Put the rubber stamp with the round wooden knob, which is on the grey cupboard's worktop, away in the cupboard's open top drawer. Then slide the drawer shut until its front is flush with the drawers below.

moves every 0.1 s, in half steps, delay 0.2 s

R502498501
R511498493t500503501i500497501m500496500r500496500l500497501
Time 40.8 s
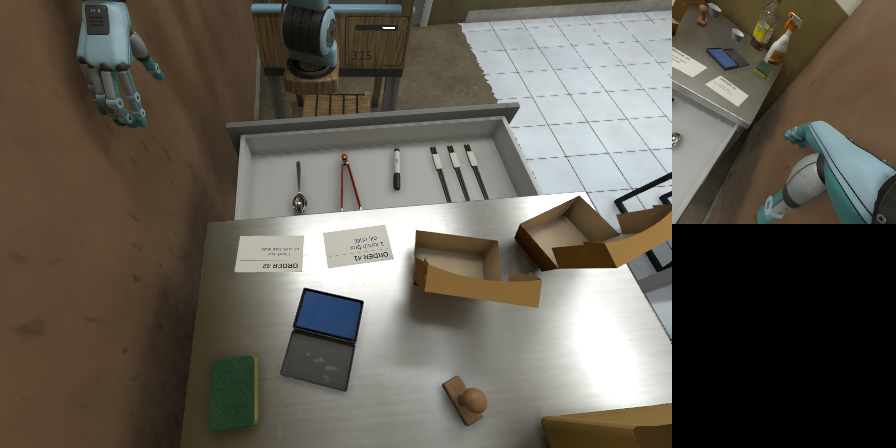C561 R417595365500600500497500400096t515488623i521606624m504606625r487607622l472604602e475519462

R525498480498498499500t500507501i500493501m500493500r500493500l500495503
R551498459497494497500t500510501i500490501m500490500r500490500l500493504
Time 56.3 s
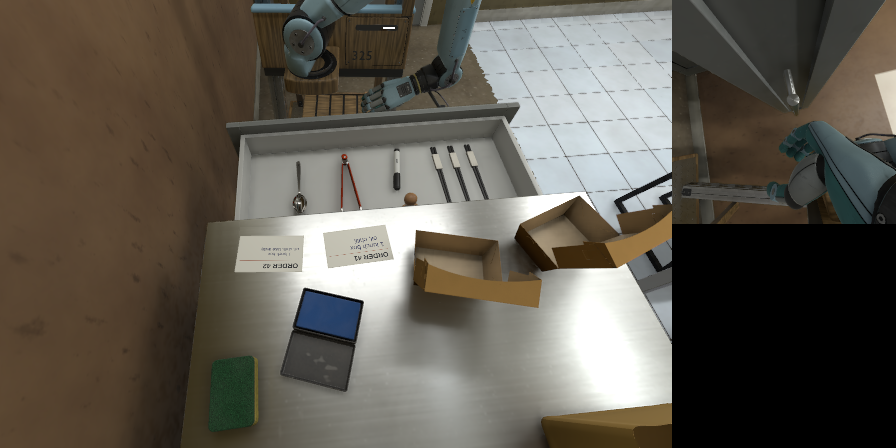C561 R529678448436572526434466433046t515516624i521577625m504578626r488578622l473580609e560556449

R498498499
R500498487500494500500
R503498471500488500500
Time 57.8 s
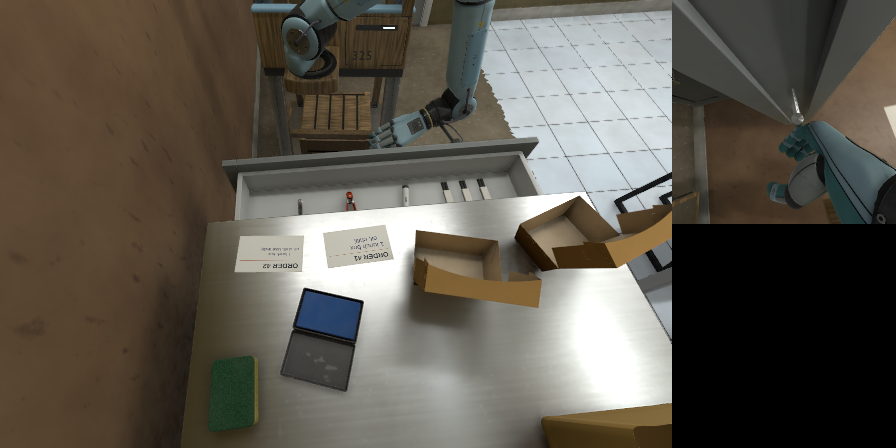C561 R533678407434572520441466427046t515516624i521577626m504578626r488578622l473580609e556558434

R514498364e490528441
R514498364e490530441
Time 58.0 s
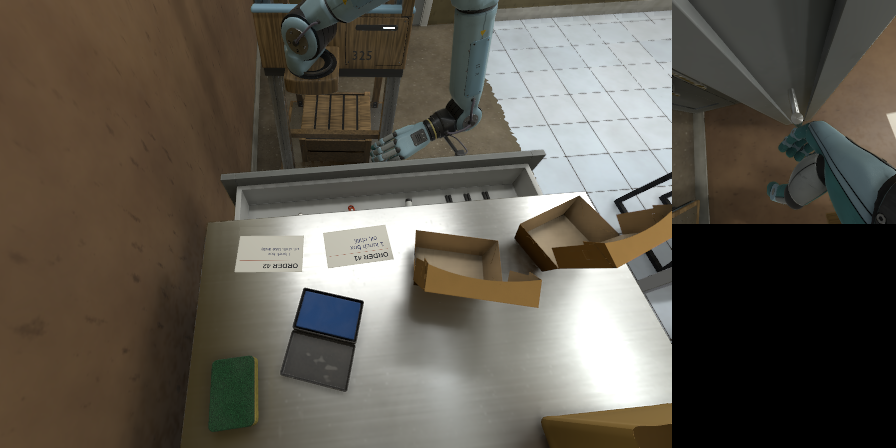C561 R534678397433572520441466427046t515516624i521577626m504578626r488578622l473580609e555559429

R514498364i501502500e491532443
R514498367e491536443
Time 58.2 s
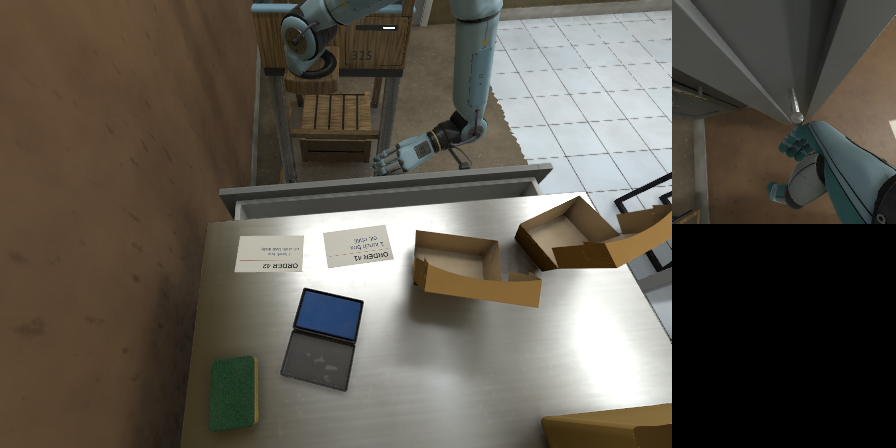C561 R535678386433572520441466427046t515516624i521577625m504578626r488578622l473580609e555561425

R513498374
R512498384
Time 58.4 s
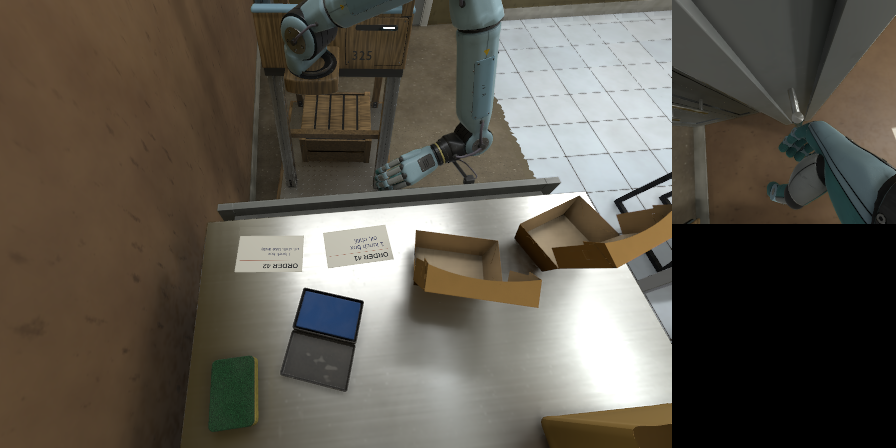C561 R536678376433572520441466427046t515516624i521577625m504578626r488578622l473580609e554563420

R510498406
R507498430i500502500
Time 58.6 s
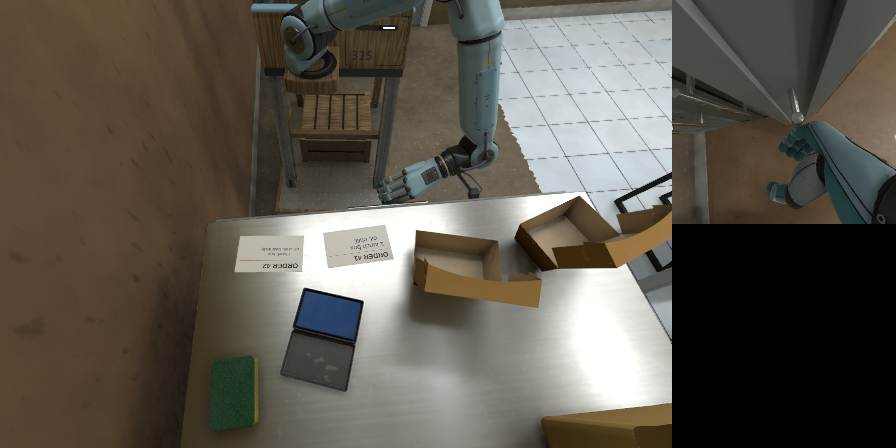C561 R537678366433572520441466427046t515516624i521577625m504578626r488578622l473580609e553566416

R505498457
hold
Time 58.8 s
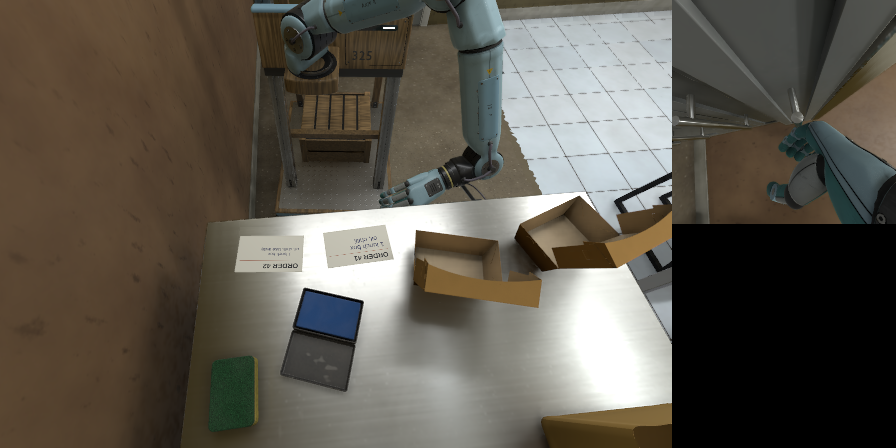C561 R538678358433572520441466427047t515516624i522578625m504578626r488578622l473580609e553569412

Ri499499500
hold
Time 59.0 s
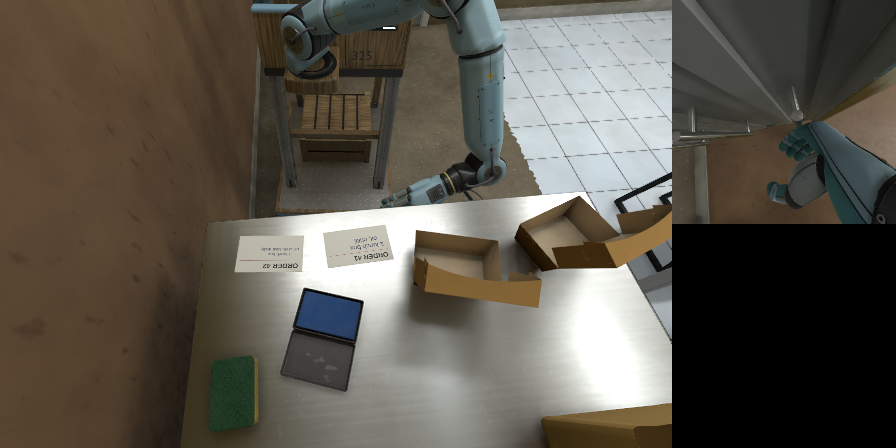C561 R538678355433572520441466427047t515516624i522579625m504578626r488578622l473580609e553571411

Ri500498500
hold
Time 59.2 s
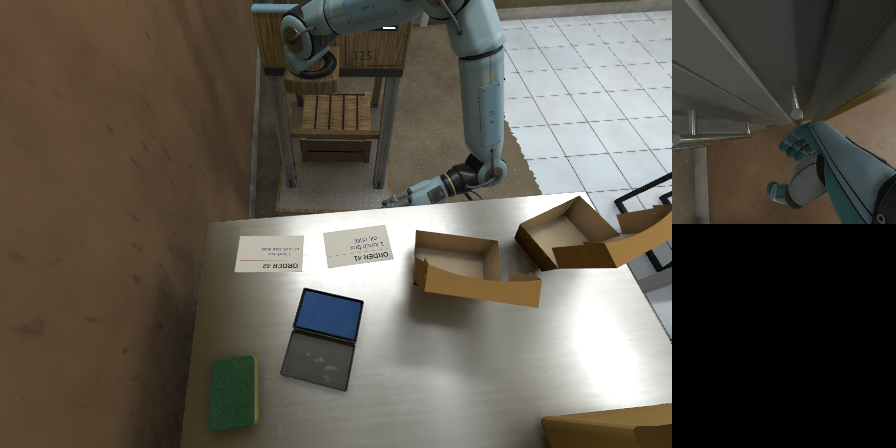C561 R538678354433572520441466426047t515516624i521578625m504578626r488578622l473580609e553571410

R498496509t500497500i500503500m500503500r500504500l500503500
R496494523t500493500i500507500m500507500r500507500l500504500
R495490543t500490500i500510500m500510500r500510500l500507500
R494486566t500488500i500511500m500511500r500511500l500511498
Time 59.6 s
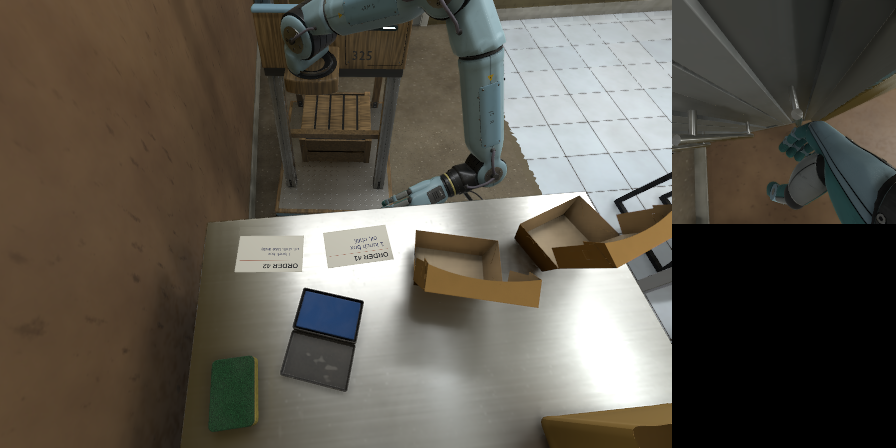C561 R538678354433572520441466426047t515516624i521578625m504578626r488578622l473580609e553571410

R492484583t500488500i500511500m500511500r500511500l500512497
R490484592t500488500i500511500m500511500r500511500l500511496e496460539
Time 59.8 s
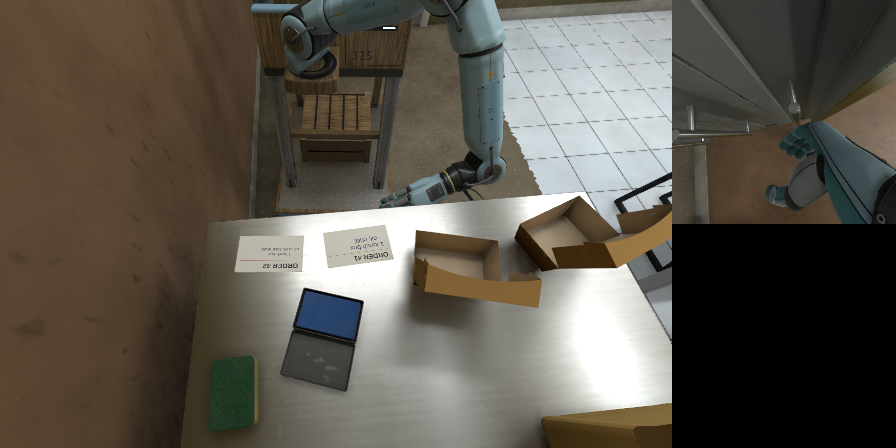C561 R538677357433572520441466427058t515511624i521584625m504584626r488584622l472584609e553570412

R488484587t500489500i500508501m500511500r500511500l500509496
R492486574t501489499i500507501m500511500r500509500l500508496
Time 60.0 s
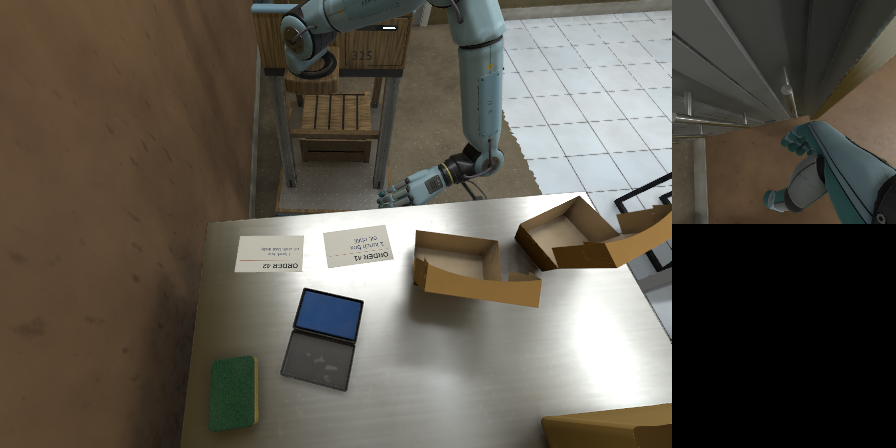C561 R538676363433572520442466426072t515503624i521591625m504591626r488591622l472592608e553567415

R494488553t501492498i500506499m500509499r500508500l500506497
R497492531i500506499r500505500
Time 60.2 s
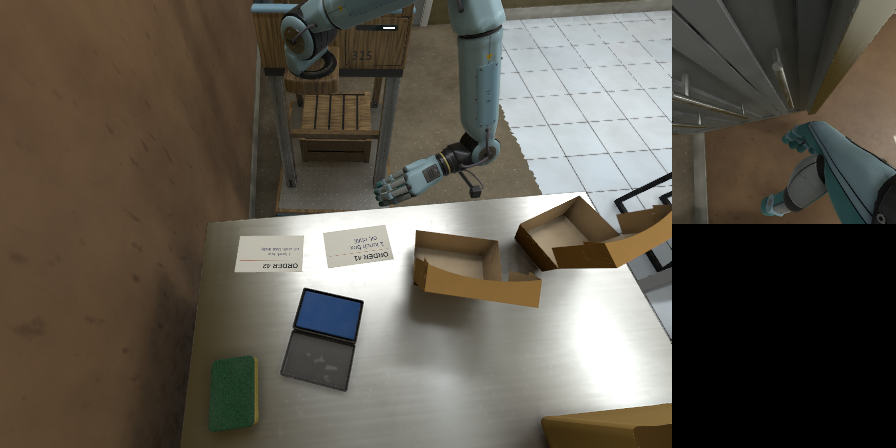C561 R537675370433572520442466426087t514496625i521598625m504597626r488598622l472598605e552564418

hold
Rm500501500
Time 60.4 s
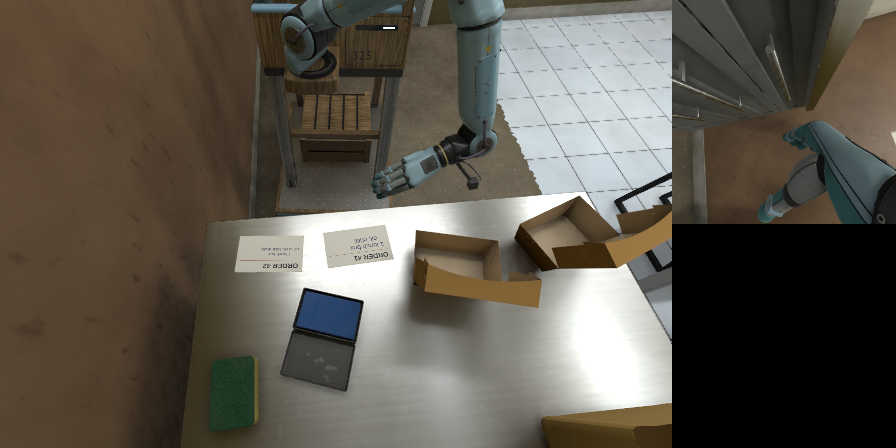C561 R536674375433572519442466426096t515489624i521601626m504604626r487604622l472603603e552562420

Rt501500500
hold
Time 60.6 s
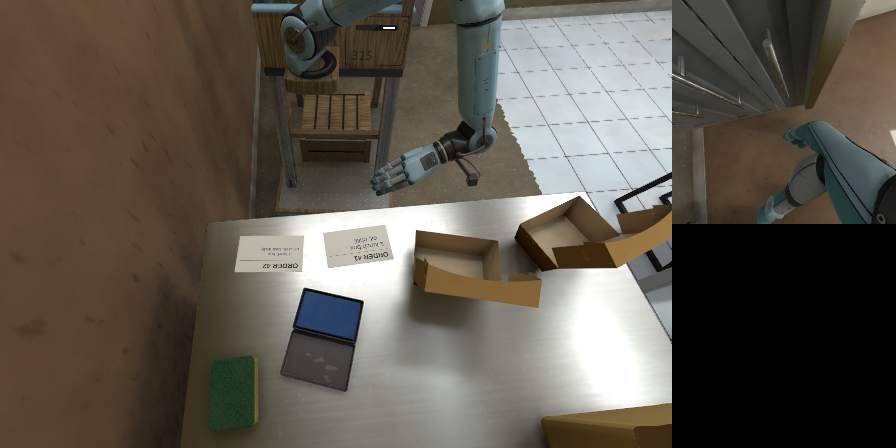C561 R536674376433572520441466426096t516488623i521604625m504606625r487606622l472604602e552561421

hold
Rt499500500
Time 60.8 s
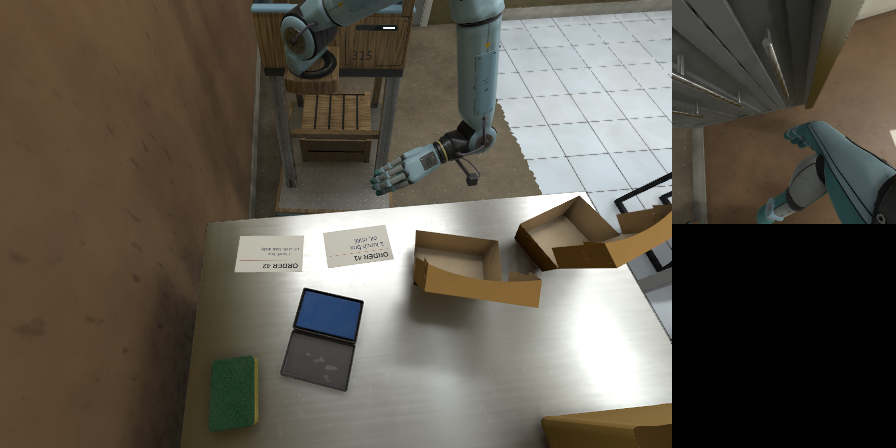C561 R536674377433572520441466426096t516488623i521605624m504607625r487606622l472604602e552561421

R499500502
hold
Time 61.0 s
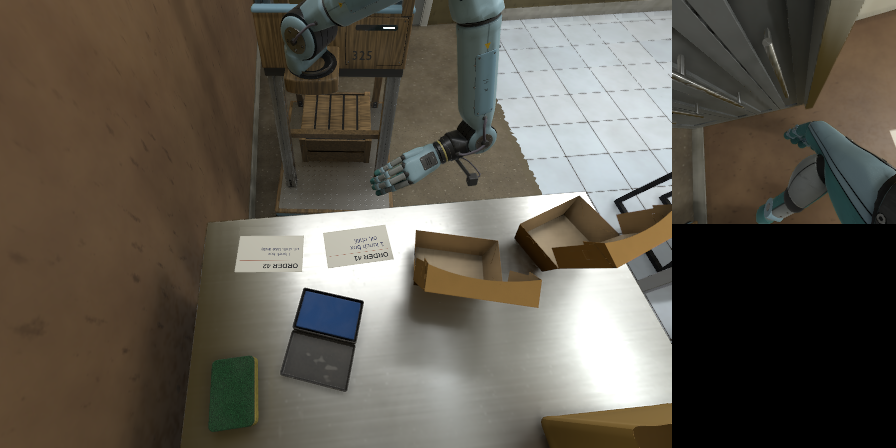C561 R536674377433572520441466426096t516488623i521606624m504607625r487606622l472604602e552561421

hold
hold
hold
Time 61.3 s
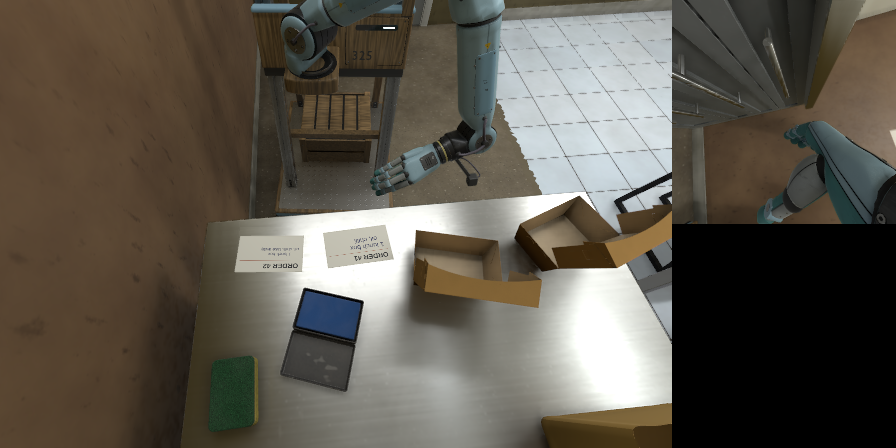C561 R536674377433572520441466426096t515488623i521606624m504607625r487606622l472604602e552561421

hold
hold
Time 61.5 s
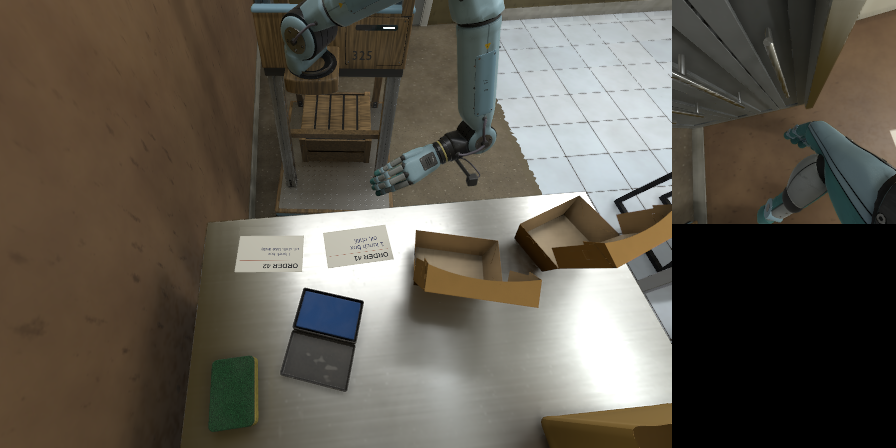C561 R536674377433572520441466426096t515488623i521606624m504607625r487606622l472604602e552561421

hold
hold
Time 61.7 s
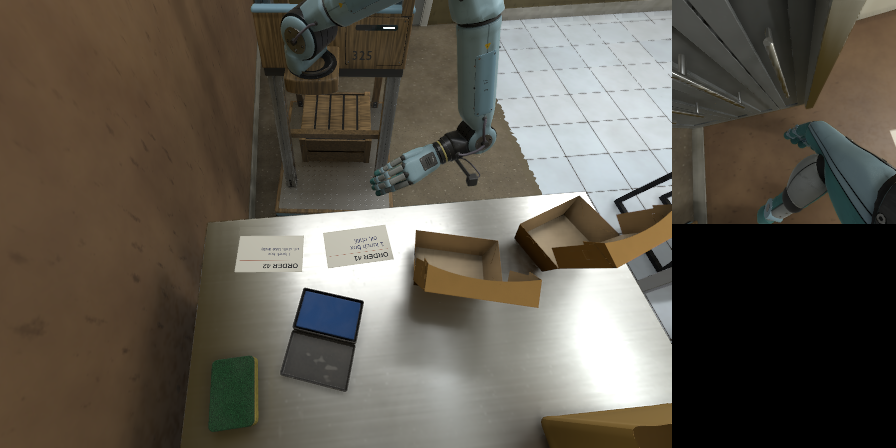C561 R536674377433572520441466426096t515488623i521606624m504607625r487606622l472604602e552561421

hold
hold
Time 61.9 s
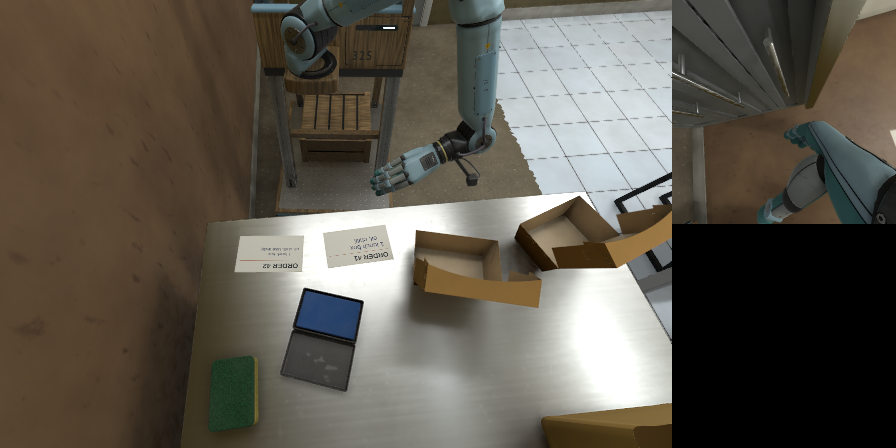C561 R536674377433572520441466426096t515488623i521606624m504607625r487606622l472604602e552561421

hold
hold
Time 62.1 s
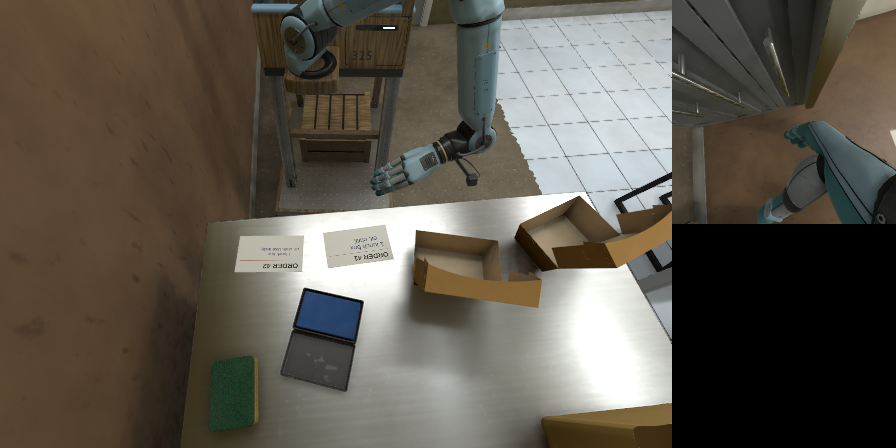C561 R536674377433572520441466426096t515488623i521606624m504607625r487606622l472604602e552561421

done
